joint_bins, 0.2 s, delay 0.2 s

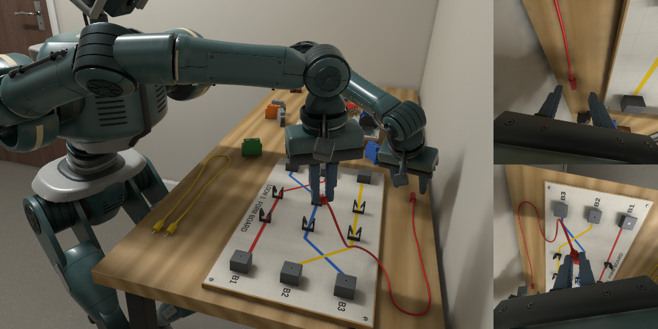R joints 114 -5 -125 42 -41 81 85, 581 19 156, 1 13 -99, -73 -67 -10, 12. L joints 97 25 -113 50 -100 88 -63, 629 354 45, 4 49 -87, -100 -2 -6, 48. Torso joints 276. Base. Camera 845 -509 498, -56 70 -45, 78 63 1

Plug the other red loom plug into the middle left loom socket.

128 128 128 128 128 128 128 0 127 128 128 128 128 127 129 110 128 128 128 128
